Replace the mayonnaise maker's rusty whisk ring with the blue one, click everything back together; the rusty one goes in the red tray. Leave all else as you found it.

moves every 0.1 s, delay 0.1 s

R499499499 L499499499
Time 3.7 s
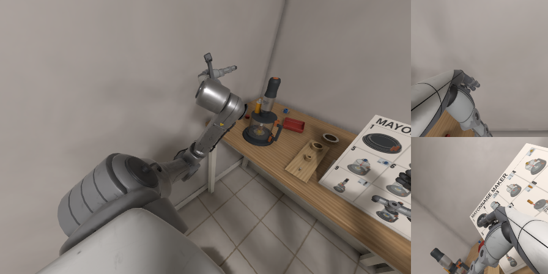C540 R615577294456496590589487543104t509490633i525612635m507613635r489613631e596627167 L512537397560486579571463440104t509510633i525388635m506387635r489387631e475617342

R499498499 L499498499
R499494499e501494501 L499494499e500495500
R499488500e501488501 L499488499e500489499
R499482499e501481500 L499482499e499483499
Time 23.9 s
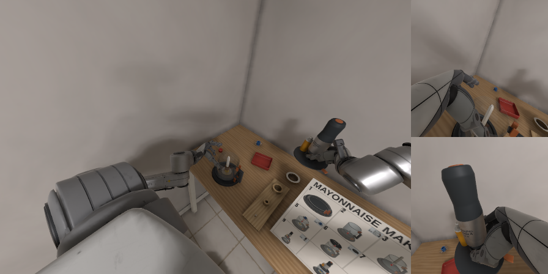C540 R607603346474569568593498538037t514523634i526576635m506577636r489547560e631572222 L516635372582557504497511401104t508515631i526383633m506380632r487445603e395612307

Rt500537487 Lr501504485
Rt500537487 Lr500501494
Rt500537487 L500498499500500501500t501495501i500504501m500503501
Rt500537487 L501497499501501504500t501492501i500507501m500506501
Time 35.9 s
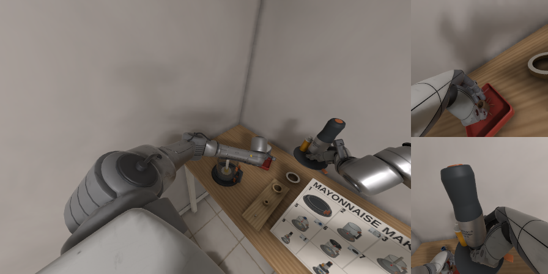C540 R607603346474569568593498538038t514523634i526575635m507577636r489547560e631572222 L588669395505600505431507428019t515468634i526434636m507431635r489454560e483600354

Rt501537487 Lt500501500i500499500m500499500
Rt501537487 Lt499505500i500494500m500495500
Rt501537487 Lt499509500i500489500m500492500r500502505
Rt501537487 Lt499507500i500491500m500494500r500501506
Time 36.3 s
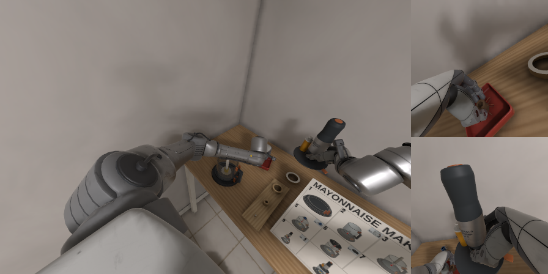C541 R607603346474569568593498538038t514523634i526575635m507577636r489547560e631572222 L588669395505600505431507428025t515471634i526430635m507428635r489454560e483600354

Rt501537487 Lt500503500r500501506
Rt501537487 Lr500501506
Rt501537487
Rt501537487 L499493498r500501504
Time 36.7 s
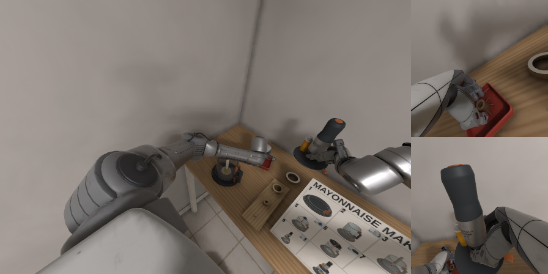C541 R607603346474569568593498538038t514523634i526575635m507577636r489547560e631572222 L588669395505600505431507428036t514476634i526423636m507424635r489456569e483600354

Rt501537487 L499483498
Rt501537487 L497475504500499500500
Rt501537487 L494472513500498500500
Rt501537487 L491477524500496500500
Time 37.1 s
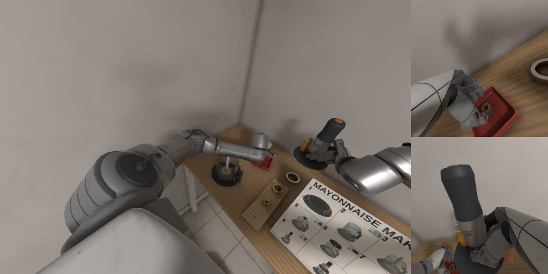C540 R607603346474569568593498538038t514523634i526575635m507577636r489547560e631572222 L587660398505600505433507427036t514475634i526423636m507424635r489456571e480596357

Rt502537487 L487488535500495500500
Rt502537487 L484497542500494501500
Rt502537487 L484499543500494500500e510491503
Rt502537487 L485498540500494500500e512491502
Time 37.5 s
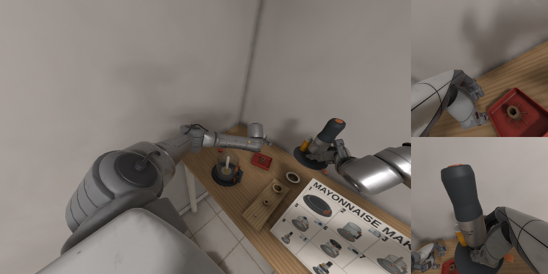C541 R607603346474569568593498538038t514523634i526575635m507577636r489547560e631572221 L581658415504600505439506421036t514475634i526423636m507424635r489456571e481592359

Rt502537487 L485498535501494500500e513494500
Rt502537487 L488498528501495500500
Rt502537487 L491499521501496500500
Rt502537487 L495498513
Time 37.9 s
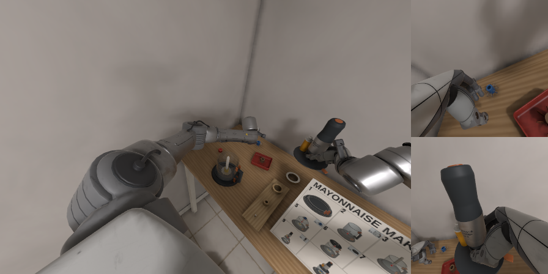C541 R607603346474569568593498538038t514523634i526575635m507577636r489547560e631572221 L576658427504600505444506417036t514475634i526423636m507424635r489456571e484590359

Rt502537487 L497497505
Rt502537487
Rt502537487
Rt502537487
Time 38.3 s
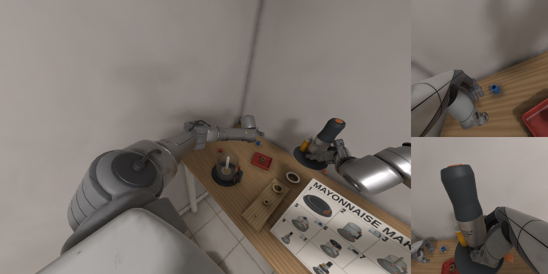C541 R607603346474569568593498538038t514523634i526575635m507577636r489547560e631572221 L575658430504600506445507417036t514475634i526423636m507424635r489456571e485589359

Rt502537487
Rt502537487
Rt502537487 L500499497
Rt502537487
Rt502537487
Rt502537487
Rt502537487
Rt502537487 B501500500
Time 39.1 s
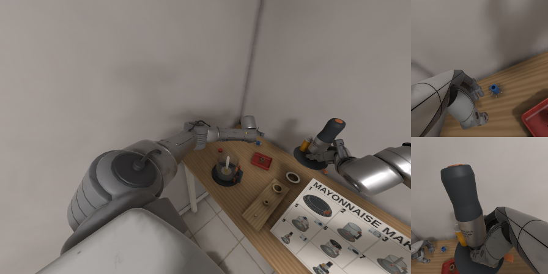C541 R607603346474569568593498538038t514523634i526575635m507577636r489547560e631572221 L576658430504600506445507417036t514475634i526423636m507424635r489456571e485589359

Rt502537487 B507500498
Rt502537487 B517499494
Rt502537487 B526499491
Rt502537487 B530499490
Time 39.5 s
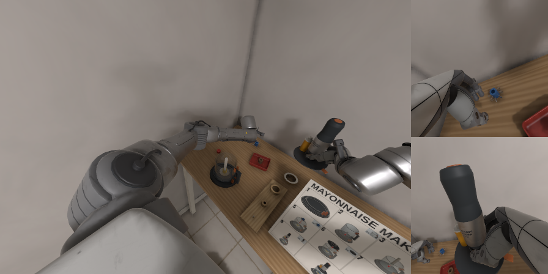C540 R608602346474569568593498538038t514523634i526575635m507577636r489547560e632573223 L577658430504600506445507417036t514475634i526423636m507424635r489456571e488589360

Rt502537487 B527499491
Rt502537487 B519499493
Rt502537487
Rt502537487 L494492494
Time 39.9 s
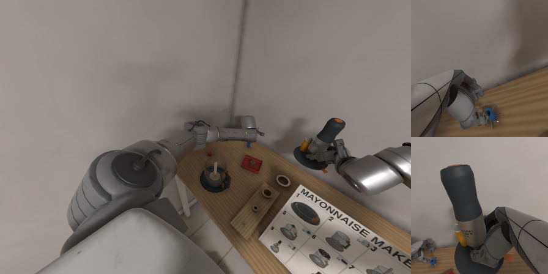C541 R606604345474569567593499538038t514523634i526576635m507577636r489547560e628572220 L574659429503600505445506417036t514475634i526423636m507424635r489456571e483589357

Rt502537487
Rt502537487
Rt502537487
Rt502537487
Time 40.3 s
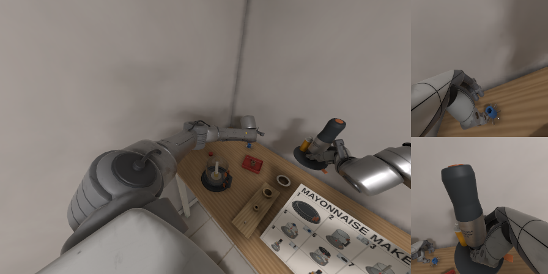C540 R607603346474569568593498538038t514523634i526575635m507577636r489547560e631572222 L576658430504600506445507417036t514475634i526423636m507424635r489456571e486589359

Rt502537487
Rt502537487
Rt502537487
Rt502537487
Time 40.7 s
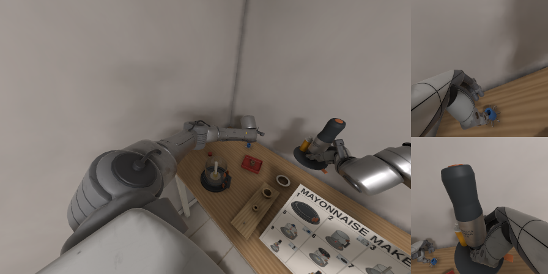C541 R607603346474569568593498538038t514523634i526575635m507577636r489547560e630572221 L575658430504600506445507417036t514475634i526423636m507424635r489456571e485589359

Rt502537487 Li500501500m500501500
Rt502537487 L499506499500496500500t500499500
Rt502537487 L496514499500491500500t500495499i499504499m500503499r500500499
Rt502537487 L495519499501491500500t500499500i500501500m500501500r500501500
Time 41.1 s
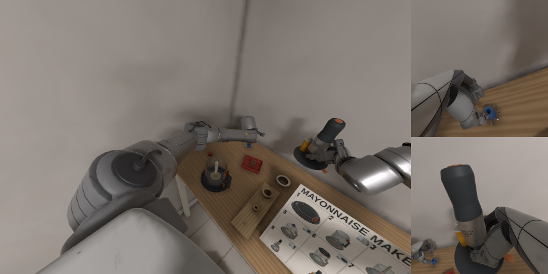C541 R607603346474569568593498538038t514523634i526575635m507577636r489547560e630572221 L575661430503600505450506414033t515474634i526425635m507425635r489456571e487591357

Rt502537487 L496519498501494500500t500498500i500502500m500502500r500500499
Rt502537487 L497516498t500502501i500498501m500499501r500500501
Rt502537487 L498512498i500499500m500499500
Rt502537487 L499506498t500501500i500499500
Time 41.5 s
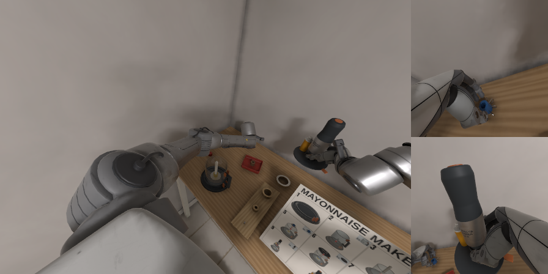C541 R607603346474569568593498538038t514523634i526575635m507577636r489547560e631572221 L574669430503600506455507411033t515474634i525425636m507425636r489457571e491595354

Rt502537487
Rt502537487
Rt502537487
Rt502537487 Li500501500m500501500
Rt502537487 Lt501497500i500504500m500504500
Rt502537487 Lt501496500i500505500m500505500
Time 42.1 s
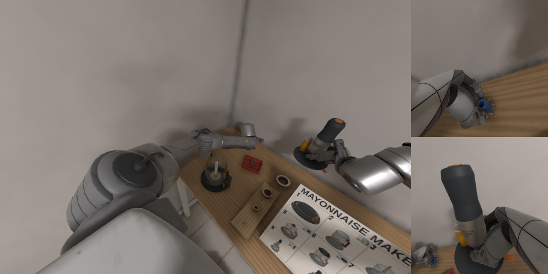C541 R607603346474569568593498538038t514523634i526575635m507577636r489547560e631572221 L574669430503600506455507411033t515474634i526425635m507425635r489456572e491596354

Rt502537487 Li500505500m500505500
Rt502537487 Lt500497501i500505500m500505500
Rt502537487 Lt500497501i500505500m500505500
Rt502537487 Lt501496500i500505500m500505500
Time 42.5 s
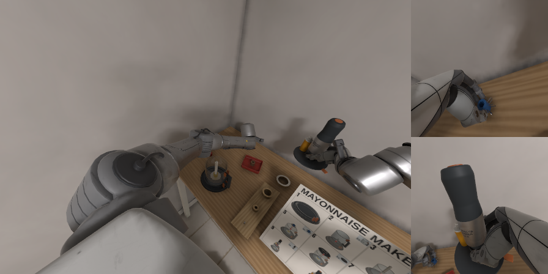C541 R607603346474569568593498538038t514523634i526575635m507577636r489547560e631572221 L574669430503600506455507411022t515470634i526431636m507432635r489456572e491596354

Rt502537487 Lt501494500m500505500
Rt502537487 Lt500497499i500502499m500501499
Rt502537487 Lt501489497i499505498m500504498r500500498
Rt502537487 Lt502482494i498509497m499507496r500500497
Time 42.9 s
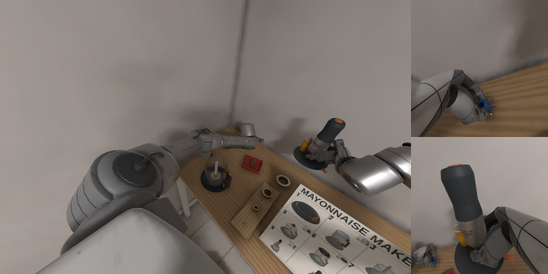C541 R607603346474569568593498538038t514523634i526575635m507577636r489547560e631572221 L574669431503600506455507411019t515469635i526433636m507434636r489456572e491596354

Rt502537487 Lt502478493i498511497m499509496r500500497
Rt502537487 Lt502479493r500500497
Rt502537487 Lt502480493i498511496r500500497
Rt502537487 Lt502480494r500500497
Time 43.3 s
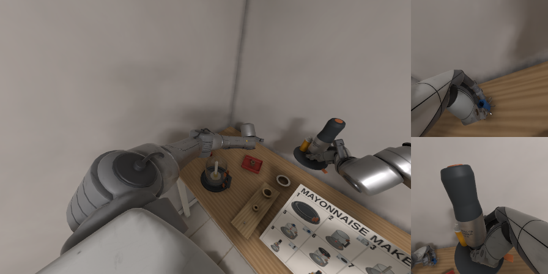C541 R607603346474569568593498538038t514523634i526575635m507577636r489547560e631572221 L574669430503600506455507411016t516467634i526434636m506435635r489456568e491596354

Rt502537487 L499490497t501480494r500500497
Rt502537487 L499478497t501480494r500499497
Rt502537487 L494467493500498500500t501480494r500499497
Rt502537487 L488462485500496500500t501480493r500499497e474487514
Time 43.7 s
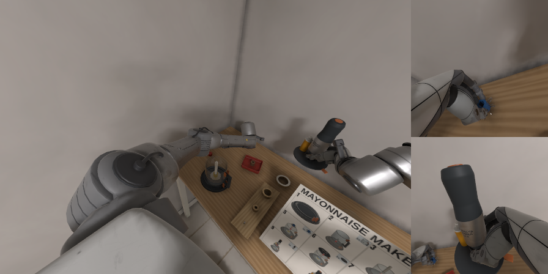C541 R607603346474569568593498538038t514523634i526575635m507577636r489547560e630572221 L574664430503600507455507411016t516467634i525434635m506435634r489456564e485593357

Rt502537487 L479466475499494500500t501480493r500499497
Rt502537487 L472472467499492500500t501480493
Rt502537487 L468478462499490500500t501480493r500499499
Rt502537487 L467479461499490501500t501480493r500499499
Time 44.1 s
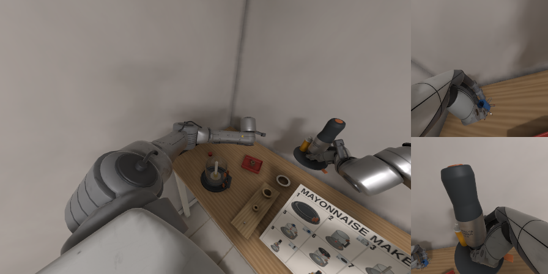C541 R607603346474569568593498538038t514523634i526575635m507577636r489547560e631572221 L565651419503600507464508407016t516467634i525434635m506435634r489455561e467591361

Rt502537487 L467480460499490501500t501480494e470498502
Rt502537487i496481494 L468479461499490501500t501480494e474497501
Rt502537487 L467480460499490501500t501480494e477498500
Rt502537487 L467480461499490501500t500480493e480498499
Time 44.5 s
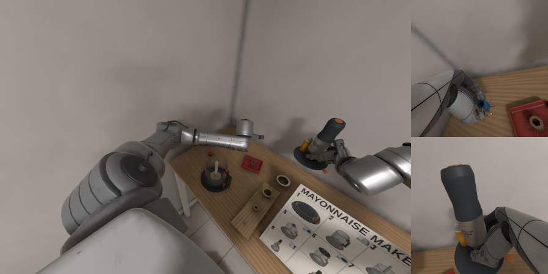C541 R607603346474569568593498538038t514523634i526576635m507577636r489547560e631572221 L553643405503600508477508403016t516467634i525434635m506435634r489454560e456591361

Rt502537487 L467480461499489501500t500480493e482499498
Rt502537487i498481495 L468479461498489502500t500480493e485499498
Rt502537487 L470480463499490502500t500480493e488500498
Rt502537487 L473483466499491502500t500480493
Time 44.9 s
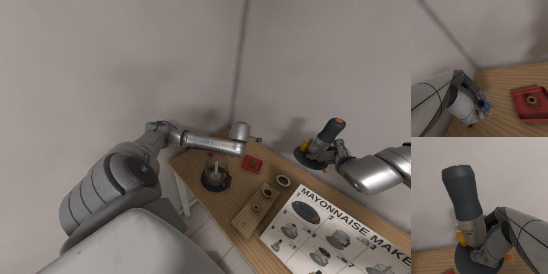C540 R607603346474569568593498538038t514523634i526576635m507577636r489547560e631572222 L537634388501600508494508400016t516467634i525434635m506435634r489454560e444590360

Rt502537487 L478486473499493501500t500480493m500507497
Rt501537487 L483489479499495501500t500480493
Rt501537487 L489493486499496501500t500480493
Rt501537487 Lt500480494
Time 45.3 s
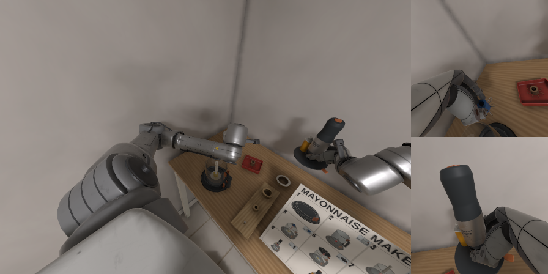C540 R607603346474569568593498538038t514523634i526576636m507577636r489547560e631572222 L529628378501600507503507400016t516467634i525434635m506435634r489454560e441591359

Rt501537487 Lt500480494
Rt501537487 Lt499480493
Rt501537487 L500499498500500501500t499480493
Rt501537487 Lt499480493
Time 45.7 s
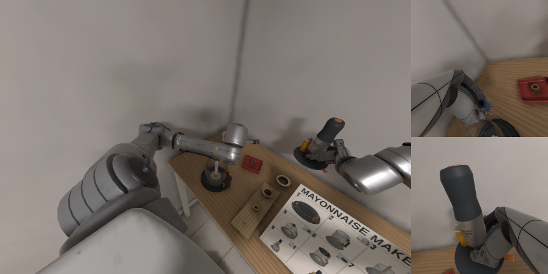C541 R607603346474569568593498538038t514523634i526575636m507577636r489547560e631572222 L528628377500600507504507400016t516467634i525434635m506435634r489454560e441591359

Rt501537487 Lt499480493 B498500501
Rt501537487 Lt499480494 B488498504
Rt501537487 Lt499480494 B473496508
Rt501537487 Lt499480494 B463495511
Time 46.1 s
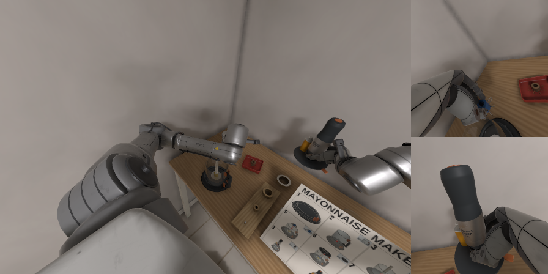C541 R607603346474569567593498538038t514523634i526576636m507577636r489547560e630572220 L528629377499600506504506400016t516467634i525434635m506435634r489454560e440591357

Rt501537487i497481494 Lt499480493 B463496511
Rt501537487 L497497496t499480493 B474497508
Rt501537487 Lt499480493
Rt501537487 Lt498480493i498512496
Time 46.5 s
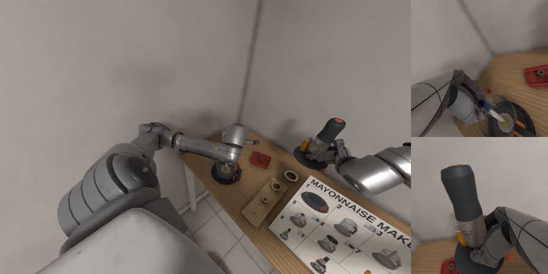C540 R607601346475569568593497538037t514523634i526575635m507577635r489547560e633573224 L529627378500600507504507400016t516467634i525434635m506435634r489454560e444591361

Rt501538487i497482495 Lt498480493
Rt501537487 Lt498480494
Rt501537487 Lt498480494
Rt501537487 Lt498480494m500507498
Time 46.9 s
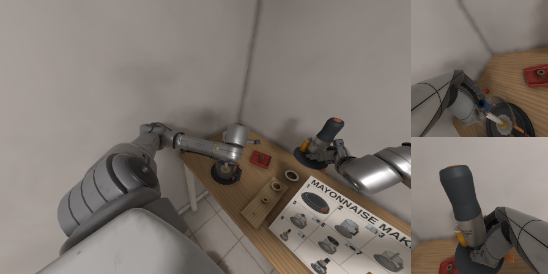C541 R607604346474569567593499538038t514523634i526575636m507577635r489547560e629572220 L528629377499600506504506400016t516467634i525434635m506435634r489454560e440591357

Rt501537487 Lt498480493
Rt501537487 Lt498480493
Rt501537487 Lt498480493m500507497
Rt501537487 Lt498480493
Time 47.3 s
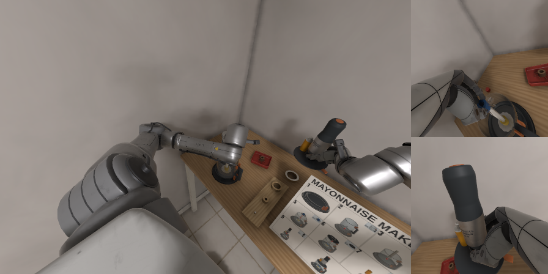C540 R607603346474569568593498538038t514523634i526575636m507577635r489547560e631572222 L528628377499600507504507400016t516467634i525434635m507435635r489454560e442591359

Rt501537487 Lt498480494
Rt501537487 Lt498480493
Rt501537487 Lt498480493
Rt501537487 L499501498t498480493
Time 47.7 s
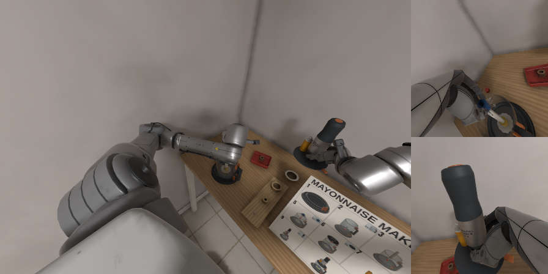C541 R607603346474569568593498538038t514523634i526575636m507577635r489547560e631572222 L528628377499600507504507400016t516467634i525434635m507435635r489454560e441591359

Rt501537487 L500503498t497480493
Rt501537487 L500504497t497480493
Rt501537487 L499504496t497480493
Rt501537487 L498504496t497480493
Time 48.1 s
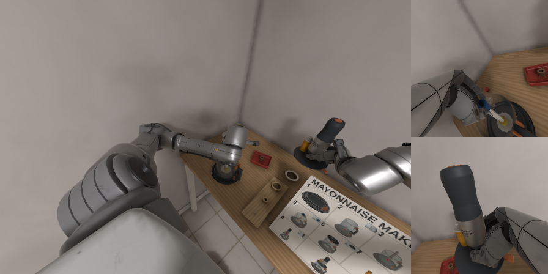C541 R607603346474569568593498538038t514523634i526575636m507577635r489547560e631572222 L528630376499600507504507400016t516467634i525434635m507435635r489454560e441592358

Rt501537487 L498504497t497480493
Rt501537487 L499504498t497480493
Rt500537487 L500505499t497480493
Rt500537487 L500505499t497480493
